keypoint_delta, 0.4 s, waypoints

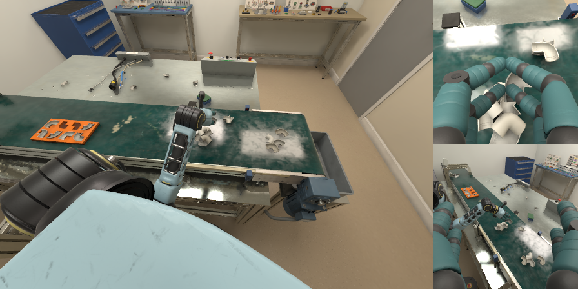R 342 27 93, -76 16 63, 63 -9 77, 112, tips 19 -66 131, 19 66 131, -19 66 131, -19 -66 131. L -45 458 472, 16 68 72, 98 -1 -22, 0, tips 19 6 130, 19 -7 130, -19 -7 131, -19 8 131. Base. Head 30 55. Camera 559, 0 82 57, 100 0 0

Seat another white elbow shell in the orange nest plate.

R501500500499499501499499501 L394500519432500510432500494t500498499i500503499m500503498r500496498 B500500500 E501500
